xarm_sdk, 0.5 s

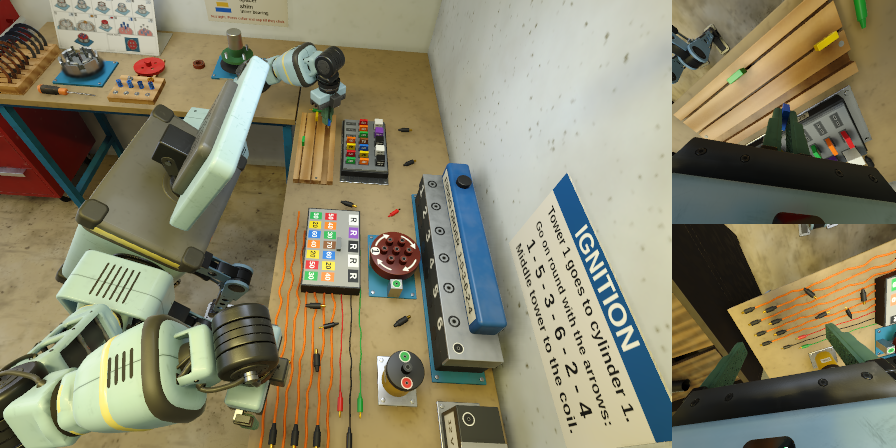R 440 -373 268, 0 0 -100, 0 100 0, 110. L 388 513 99, 1 -1 -100, 64 77 0, 8. Base. Camera 543 -495 912, -5 58 -81, 98 17 6
right.set_servo_cartesian([440.4, -372.5, 268.3, 180.0, 0.0, 180.0])
right.set_gripper_position(850)
left.set_servo_cartesian([388.0, 512.5, 99.0, -179.9, 0.5, 140.3])
left.set_gripper_position(58)
base.move(0.0, 0.0, 0.0)

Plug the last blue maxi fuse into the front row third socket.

left.set_servo_cartesian([397.0, 513.2, 99.8, -179.9, 0.1, 145.4])
left.set_gripper_position(0)
